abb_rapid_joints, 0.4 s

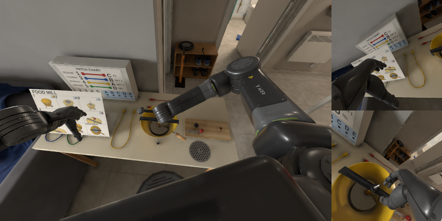R joints 81 27 -116 112 36 -84 122, 421 -109 885, -1 0 -100, 93 -38 -1, 32, tips 15 23 124, 23 70 125, 6 71 125, -10 40 65, -22 40 58. L joints 77 72 -86 135 47 -72 70, 385 254 1028, 0 0 -100, -100 0 0, 96, tips 15 12 123, 21 -106 124, 4 -106 125, -13 -107 122, -28 -104 102. Torso joints 385. Base. Head -16 54. Camera 62 -18 1467, 56 -16 -81, -27 -96 0
T_ROB_R: MoveAbsJ [81.2,27.2,-116.2,111.9,36.5,-83.5,122.2], vmax, fine, tool0;
T_ROB_R: g_MoveTo 32.4;
T_ROB_R: Set_thumb [14.8,23.2,124.5];
T_ROB_R: Set_index [23.4,70.1,125.2];
T_ROB_R: Set_middle [6.2,71.1,125.3];
T_ROB_R: Set_ring [-9.9,39.6,64.6];
T_ROB_R: Set_little [-21.7,39.9,57.8];
T_ROB_L: MoveAbsJ [77.0,72.3,-85.5,135.5,47.2,-72.0,69.9], vmax, fine, tool0;
T_ROB_L: g_MoveTo 96.0;
T_ROB_L: Set_thumb [15.0,12.0,123.1];
T_ROB_L: Set_index [21.1,-105.7,124.2];
T_ROB_L: Set_middle [4.0,-106.2,125.3];
T_ROB_L: Set_ring [-12.5,-106.9,121.5];
T_ROB_L: Set_little [-28.1,-104.4,102.2];
Set_torso [385.2];
Set_base [0.0,0.0,0.0];
Set_head [-15.7,54.3];

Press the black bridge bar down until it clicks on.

T_ROB_R: MoveAbsJ [81.6,23.6,-115.7,108.8,38.4,-83.5,122.3], vmax, fine, tool0;
T_ROB_R: g_MoveTo 34.0;
T_ROB_R: Set_thumb [14.8,22.5,124.6];
T_ROB_R: Set_index [23.3,71.8,125.0];
T_ROB_R: Set_middle [5.8,71.6,125.1];
T_ROB_R: Set_ring [-9.9,40.6,65.6];
T_ROB_R: Set_little [-20.8,39.0,59.5];
T_ROB_L: MoveAbsJ [77.1,72.3,-85.4,135.5,47.3,-72.1,69.8], vmax, fine, tool0;
Set_torso [384.4];
Set_base [0.1,0.0,0.0];
